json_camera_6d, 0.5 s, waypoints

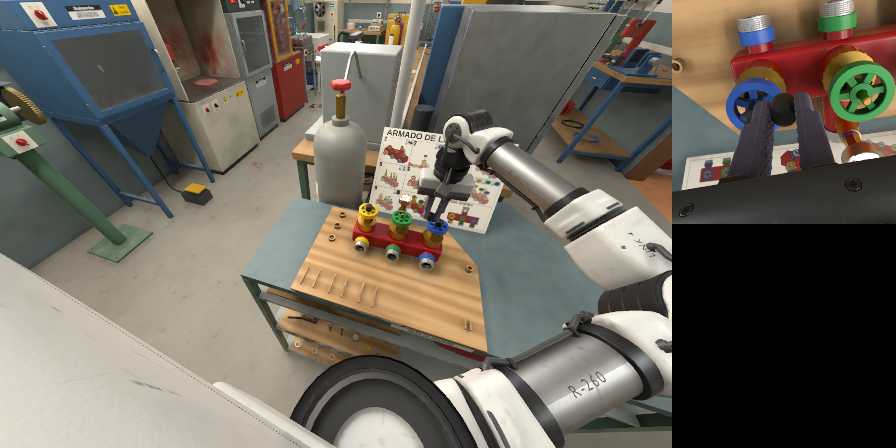R 253 -26 591, 1 70 72, -97 -18 19, 18. Base. Camera 598, 0 -69 -72
{"arm": {"position": [0.253, -0.026, 0.591], "rotation": [-0.260, 0.693, -0.673, -0.966, -0.182, 0.185], "gripper": 0.018}, "base": [0.000, 0.000, 0.000]}

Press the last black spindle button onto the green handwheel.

{"arm": {"position": [0.193, -0.050, 0.623], "rotation": [-0.326, 0.676, -0.660, -0.945, -0.233, 0.228], "gripper": 0.009}, "base": [0.000, 0.000, 0.000]}
